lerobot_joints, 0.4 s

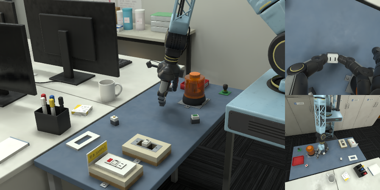R joints 14 38 -1 124 42 9 14, 630 -128 74, 22 4 -98, 34 -94 4, 22, tips 0 -23 175, 30 106 170, 0 22 177, -30 108 170. Torso joints 483. Camera -152 989 685, 57 -71 -40, -79 -61 -4
{"j1.pos": 14.5, "j2.pos": 38.3, "j3.pos": -0.8, "j4.pos": 123.5, "j5.pos": 41.7, "j6.pos": 8.9, "j7.pos": 14.0, "grip.pos": 15, "thumb_x.pos": 0.0, "thumb_y.pos": -23.3, "thumb_z.pos": 175.1, "index_x.pos": 30.3, "index_y.pos": 106.0, "index_z.pos": 170.5, "middle_x.pos": 0.0, "middle_y.pos": 22.2, "middle_z.pos": 177.2, "ring_x.pos": -30.3, "ring_y.pos": 107.7, "ring_z.pos": 170.0, "t1.pos": 483.4}

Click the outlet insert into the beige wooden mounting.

{"j1.pos": 7.4, "j2.pos": 33.9, "j3.pos": 2.2, "j4.pos": 132.8, "j5.pos": 47.7, "j6.pos": 1.5, "j7.pos": 21.4, "grip.pos": 5, "thumb_x.pos": 0.0, "thumb_y.pos": -6.4, "thumb_z.pos": 168.2, "index_x.pos": 30.3, "index_y.pos": 96.7, "index_z.pos": 175.0, "middle_x.pos": 0.0, "middle_y.pos": -4.6, "middle_z.pos": 166.3, "ring_x.pos": -30.3, "ring_y.pos": 97.5, "ring_z.pos": 174.7, "t1.pos": 483.4}
